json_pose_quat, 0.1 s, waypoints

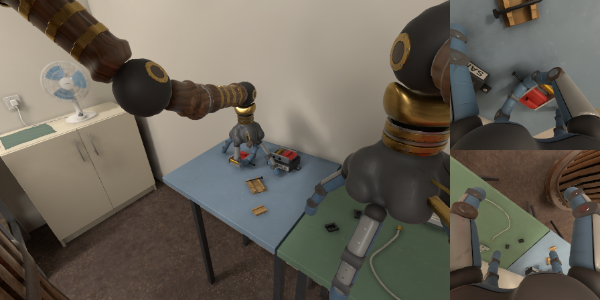R 443 -346 199, 0 0 -100, 0 100 0, 195, tips 0 -110 179, 109 0 179, 0 109 179, -109 0 179. L 667 170 10, 0 0 -100, -99 -11 0, 0, tips 0 9 163, 135 0 166, 0 -8 163, -134 0 167. Camera 136 -396 529, 52 69 -50, 76 -64 -10
{"right": {"position": [0.443, -0.346, 0.199], "rotation": [0.001, 0.000, -1.000, -0.001], "gripper": 0.195, "thumb": [0.000, -0.110, 0.179], "index": [0.109, 0.000, 0.179], "middle": [0.000, 0.109, 0.179], "ring": [-0.109, 0.000, 0.179]}, "left": {"position": [0.667, 0.170, 0.010], "rotation": [0.001, -0.747, 0.665, 0.001], "gripper": 0.000, "thumb": [0.000, 0.009, 0.163], "index": [0.135, 0.000, 0.166], "middle": [0.000, -0.008, 0.163], "ring": [-0.134, 0.000, 0.167]}}

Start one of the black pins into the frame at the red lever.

{"right": {"position": [0.443, -0.346, 0.200], "rotation": [0.000, 0.000, -1.000, 0.000]}, "left": {"rotation": [0.000, -0.749, 0.662, 0.000], "gripper": 0.010, "thumb": [0.000, 0.015, 0.163], "index": [0.141, 0.000, 0.162], "middle": [0.000, -0.015, 0.164], "ring": [-0.140, 0.000, 0.162]}}
